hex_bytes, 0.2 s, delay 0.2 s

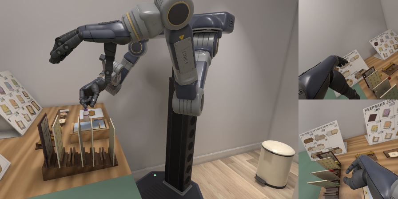R -241 199 651, 19 62 -76, -98 19 -8, 2, tips 15 34 124, 16 59 126, 6 44 74, -10 40 66, -22 39 60. L -151 33 404, -46 87 17, 88 44 16, 96, tips 15 12 123, 21 -106 124, 4 -106 125, -13 -107 122, -28 -104 102. Base. Camera 371, 0 25 97, 100 -2 0

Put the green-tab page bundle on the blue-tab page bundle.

85E77A917754850723F9F8008008008008008008008008008008008008008008007FC8037FF800800800000800800800800800800800800800800800800800800800800800800
